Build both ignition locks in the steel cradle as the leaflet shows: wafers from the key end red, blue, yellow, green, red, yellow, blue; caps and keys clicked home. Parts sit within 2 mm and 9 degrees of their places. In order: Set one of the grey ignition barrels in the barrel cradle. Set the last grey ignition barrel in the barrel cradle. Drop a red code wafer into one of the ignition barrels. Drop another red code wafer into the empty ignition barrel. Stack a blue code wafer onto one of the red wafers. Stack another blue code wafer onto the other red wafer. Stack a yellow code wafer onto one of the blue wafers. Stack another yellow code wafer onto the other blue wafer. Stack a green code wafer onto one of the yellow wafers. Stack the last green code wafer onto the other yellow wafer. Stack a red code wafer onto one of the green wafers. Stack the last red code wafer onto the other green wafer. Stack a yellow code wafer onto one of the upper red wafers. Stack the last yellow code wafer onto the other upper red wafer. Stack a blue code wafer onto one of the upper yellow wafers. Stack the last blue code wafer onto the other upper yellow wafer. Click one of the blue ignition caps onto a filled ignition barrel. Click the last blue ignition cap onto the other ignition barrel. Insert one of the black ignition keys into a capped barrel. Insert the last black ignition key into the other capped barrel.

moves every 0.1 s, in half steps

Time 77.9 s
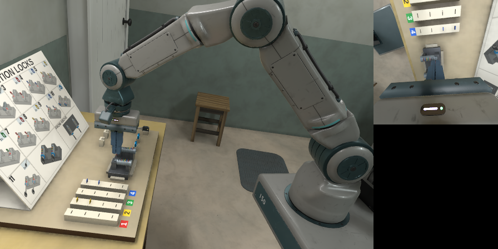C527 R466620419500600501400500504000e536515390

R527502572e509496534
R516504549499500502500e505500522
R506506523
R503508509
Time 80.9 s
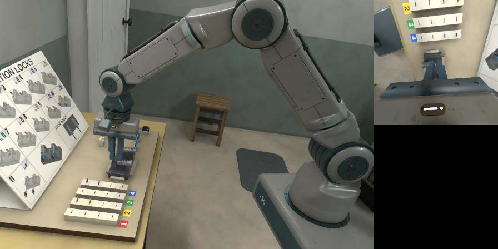C527 R465623410499600501400499504009e535515388

R475500403
R475500403
R473506402501500498500e488516445
R473516402e484524444
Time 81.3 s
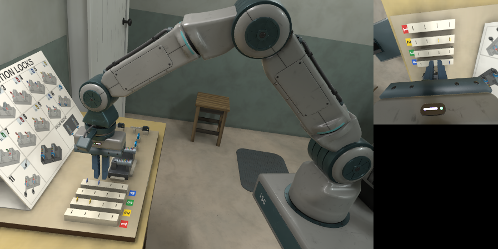C527 R460624389500600502400500504009e534517377

R478528417e483526456
R485536442
R492530468
R497520486
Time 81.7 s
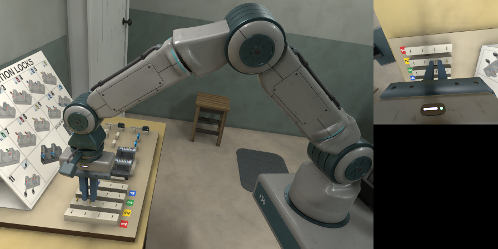C527 R457630378500600502400500504009e530522370

R499508497
hold
hold
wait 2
R500504500
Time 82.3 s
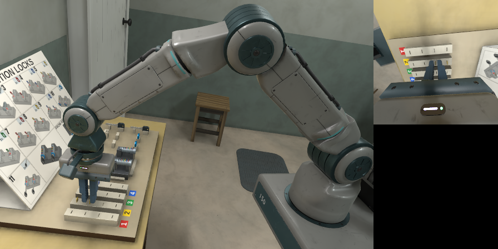C527 R457631378500600501400499504009e530523370

R500508500
R500508500
hold
hold
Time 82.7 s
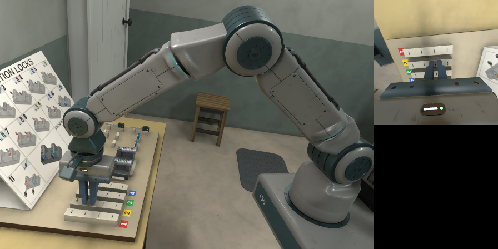C527 R457632378500600501400500504009e529524370

R500500500500500500491
hold
R500498500
R500488500
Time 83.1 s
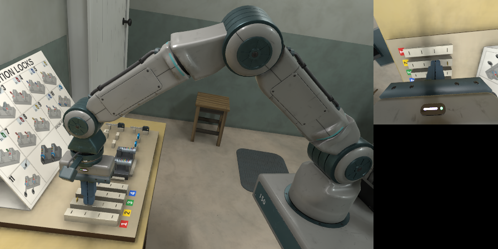C527 R457632378500600501400500504000e529524370

R502474504
R507458522
R515450543
R521454566
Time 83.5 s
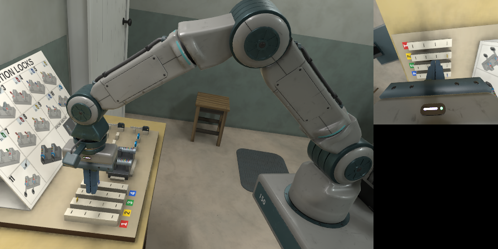C527 R458624382499600502400499504000e533519373

R525470578
R527486587
R527496587
R527500587
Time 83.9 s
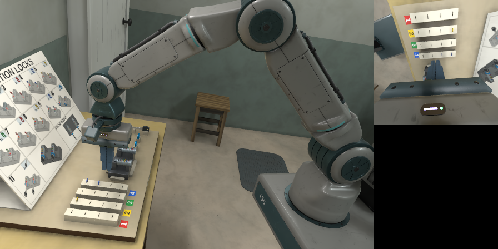C527 R464620400500600501400500504000e536514381

R526502581499500502500e507492533
R522504565
R515504543
R506506523
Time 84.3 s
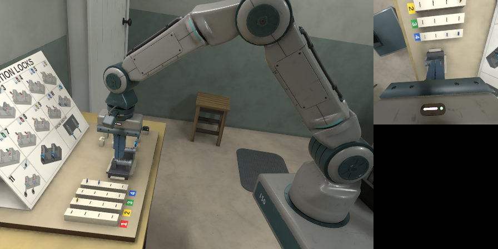C527 R468621414499600501400499504000e537513387

R502506508
R500504500
hold
R500502500
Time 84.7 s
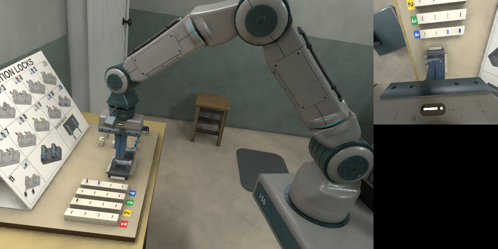C527 R469622415499600501400499504000e537513388

hold
hold
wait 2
R500502500
R500506500
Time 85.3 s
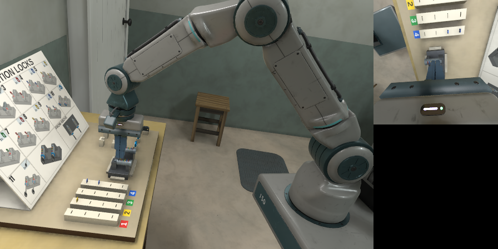C527 R469622415499600501400499504000e537514388

R500510500
R500512500
R500512500
R500508500
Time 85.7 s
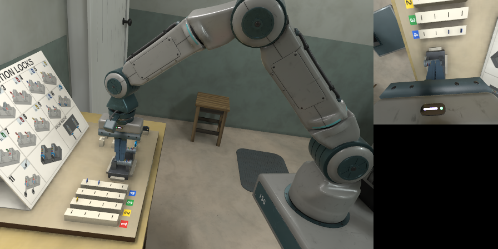C527 R469625415499600501400499504000e536515388

hold
hold
R500500500500500500510
R500500500500500500509
hold
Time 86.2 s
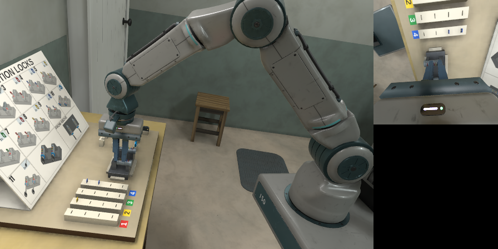C527 R469625415499600501400499504010e536515388

hold
R501498498
R499492497
R498486492
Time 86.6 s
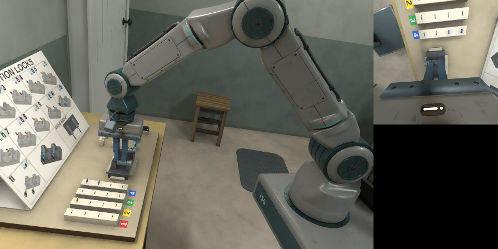C527 R469625414499600501400499504009e536514388

R487488475
R478496457
R465502437
R457500422
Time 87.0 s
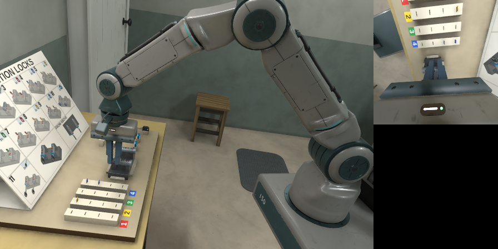C527 R464623406499600501400499504009e535516384

R455500416
R455502416501500498500
R453512417
R454522420
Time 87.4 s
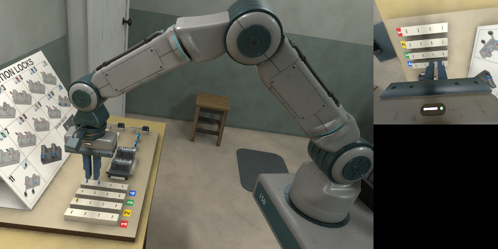C527 R454624388500600502400500504009e530521376

R465532437
R477534459
R489526481
R497514493
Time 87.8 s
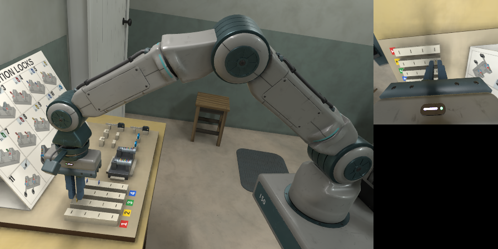C527 R449630378500600502400500504009e525528372

hold
hold
R500500500
Re501502491
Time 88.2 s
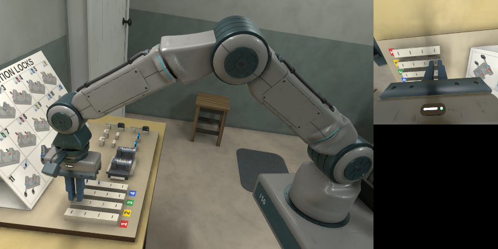C527 R449631378500600501400500504009e525528372

hold
hold
hold
hold
R500504500
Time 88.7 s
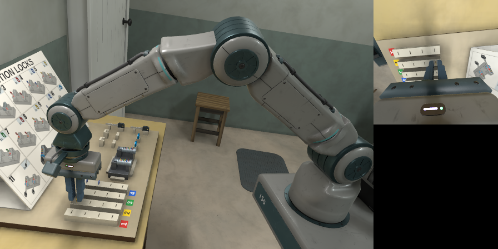C527 R449631378500600501400500504009e525529370

R500508500
R500508500
R500504500
hold
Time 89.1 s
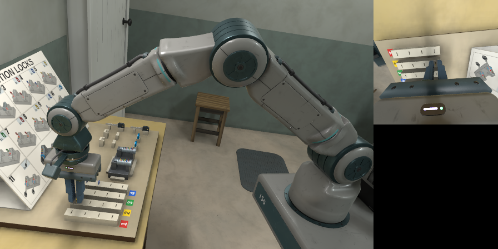C527 R449632378500600501400500504009e525529370

R500500500500500500491
hold
hold
hold
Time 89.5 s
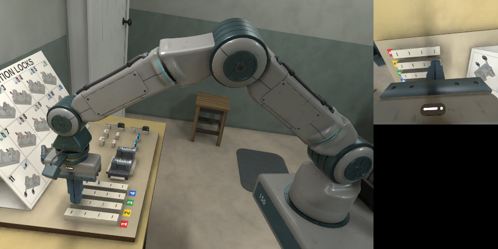C527 R449632378500600501400500504000e525529370

R500494500
R500482500
R506464513
R514448538
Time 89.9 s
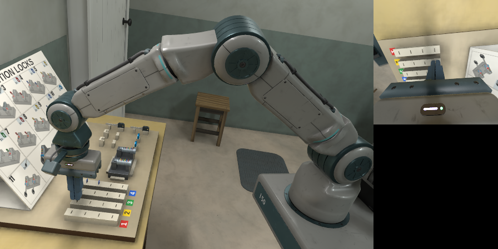C527 R449629379500600501400500504000e526527371

R525448564
R534462584
R538480596
R538492599
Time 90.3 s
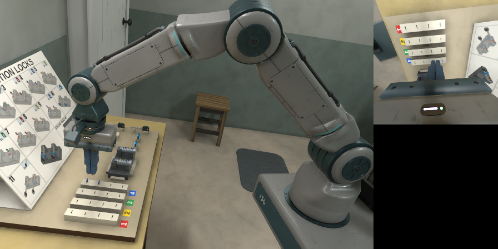C527 R456620395500600501400499504000e532519379

R538498599
R538500599
R538500599
R538502599501500503500e513490542
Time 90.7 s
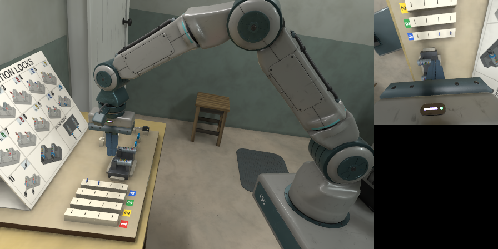C527 R464620416500600501400500504000e535516389

R535502585e510492535
R526502562e506496528
R514504538
R505508515
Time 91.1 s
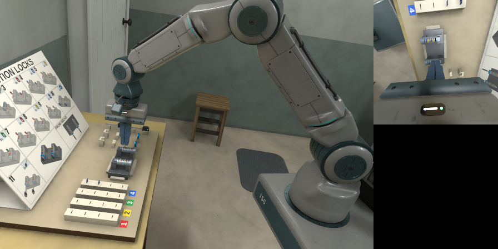C527 R469621430499600501400499504000e536515396

R501506503
R500504500
hold
hold
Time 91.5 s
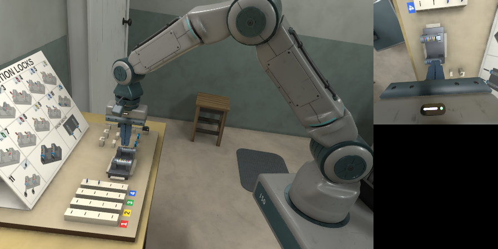C527 R469622431499600502400499504000e536515396

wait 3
R500502500
R500506500
R500510500
R500512500
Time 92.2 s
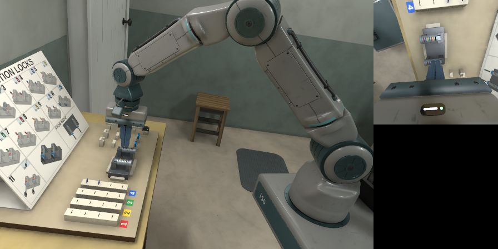C527 R469623431499600502400499504000e535516396

R501512498
R500510500
hold
hold
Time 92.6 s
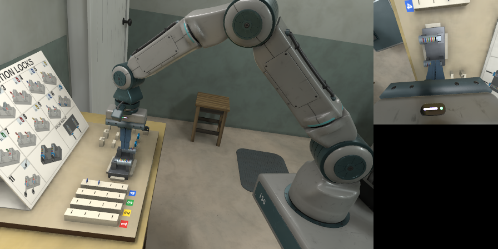C527 R469625431499600502400499504000e535517396

hold
R501500498498500499510
R500500500498500499509
R500500500500500500500
hold
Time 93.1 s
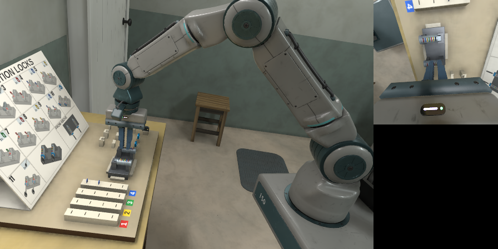C527 R469625431499600501400499504009e534517396

R499496497
R499490497
R497486486
R488490464
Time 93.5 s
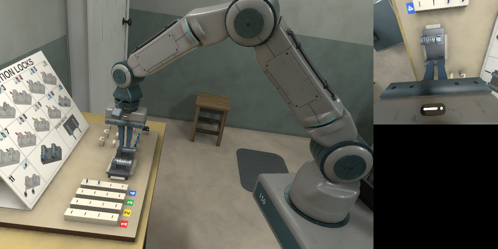C527 R469623429499600501400499504009e535516396

R479496436
R471500412
R465504399
R463512392
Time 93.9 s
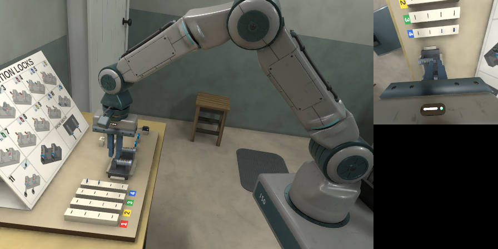C527 R463623413499600501400499504009e534516388

R466522402e479524448
R476532427
R486534455
R493524481498500499500
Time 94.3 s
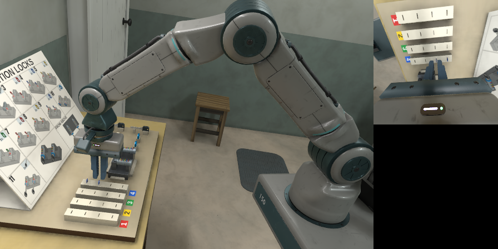C527 R458629397499600501400499504009e530521379

R498512496
R500504500500500500500
hold
hold
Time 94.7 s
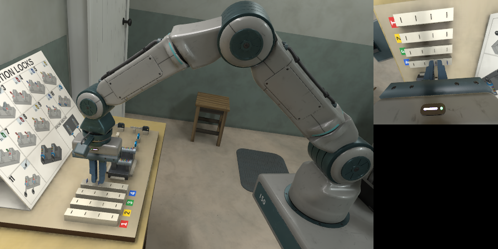C527 R458631396500600501400499504009e529522379

hold
hold
R500506500
R500510500
hold
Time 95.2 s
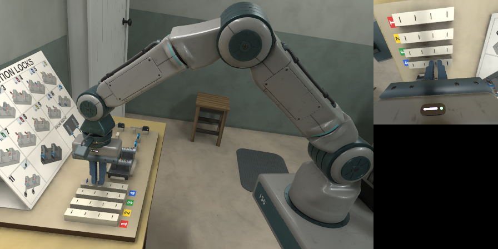C527 R458632396500600501400499504009e529523379

R502504501
R502502501500500500491
hold
hold
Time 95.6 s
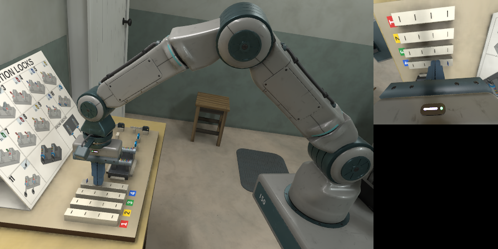C527 R458632396500600501400500504001e528523379

hold
R500496500
R500486500
R501474503
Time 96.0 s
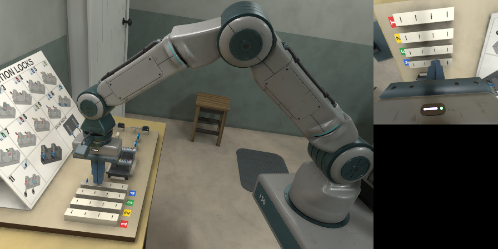C527 R458630396500600501400500504000e529523379

R510458521
R524448544
R535454568
R540472578
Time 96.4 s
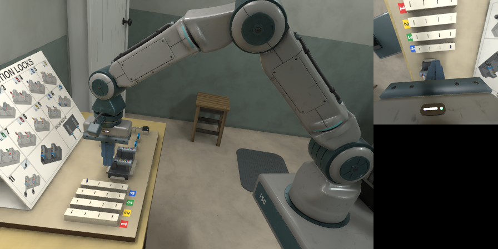C527 R463621406499600501400499504000e534516383

R534490565
R524500544
R510506521500500500500
R503508507
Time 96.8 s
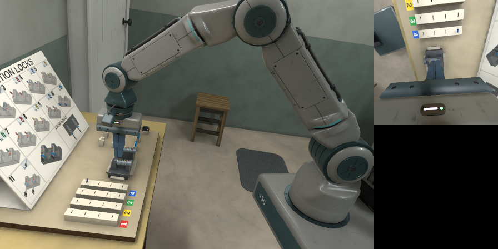C527 R467621415499600501400499504000e537514389

R500506500
hold
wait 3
R500502500
hold
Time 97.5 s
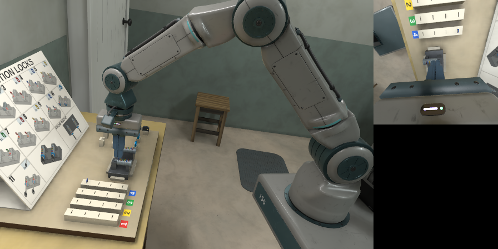C527 R467622415499600501400499504000e536514389

R501506498
R501508498
R500512500
R499512502
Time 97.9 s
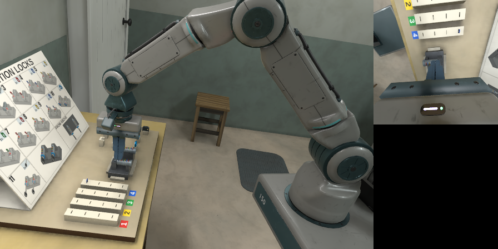C527 R468624414500600501400499504000e536515389

R500510500
R500506500
hold
hold
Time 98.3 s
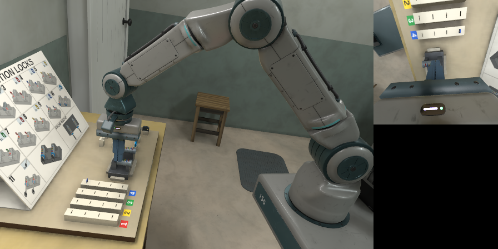C527 R467625414499600501400499504000e535516389

R500498500500500500510
R500498500500500500509
R500500500
R501496498
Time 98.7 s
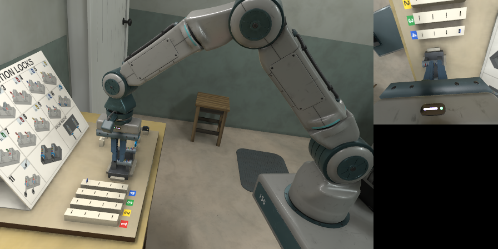C527 R467625415499600501400499504009e535516389

R500488496
R493486486e500498486
R478492476
R463498462
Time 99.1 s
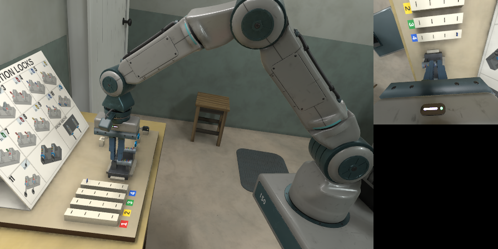C527 R465623412499600501400499504009e535515387

R453500455
R446508448
R445520445
R452530452
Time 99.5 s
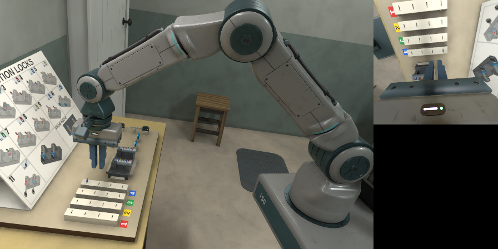C527 R455625401500600501400500504009e529522382

R467532467
R481526481
R493518493
R498508499
